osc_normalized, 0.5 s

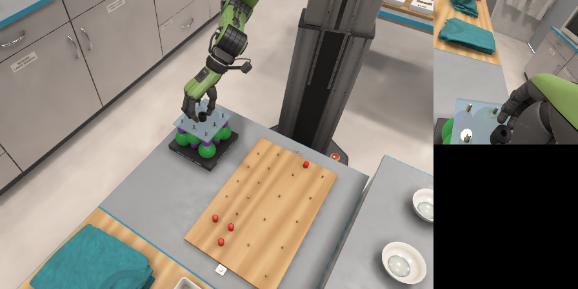R 442 -330 126, 12 5 -99, 72 -70 5, 27, tips 15 26 124, 24 67 125, 6 68 125, -10 40 66. Base. Camera 1075 -87 843, -59 -19 -79, -30 96 0

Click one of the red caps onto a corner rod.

[0.419, 0.192, 0.053, 0.012, 0.036, 0.214, 0.62, 0.001, 0.028, -0.003, -0.006, -0.013, -0.003, 0.000, -0.013, 0.000, 0.000, 0.000, 0.000, 0.000, 0.000, 0.000]
